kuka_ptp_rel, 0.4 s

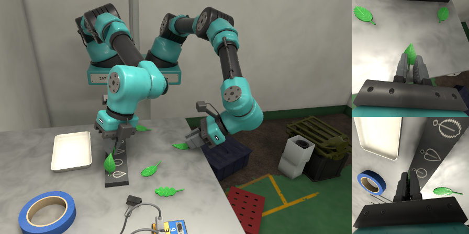R joints -18 78 39 -37 76 -3, 843 -64 69, 6 -29 -96, -55 79 -27, 5. L joints 5 69 46 32 80 66, 772 175 28, -15 -79 -59, -98 18 0, 16. Camera 1424 16 504, -85 14 -51, 13 99 5

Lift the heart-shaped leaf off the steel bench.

R: PTP_REL {A1 -0.05, A2 0.87, A3 -1.79, A4 0.08, A5 1.46, A6 -0.91}
R: GRIP(0.0)
L: PTP_REL {A1 0.05, A2 0.31, A3 -0.16, A4 0.00, A5 -0.11, A6 -0.12}
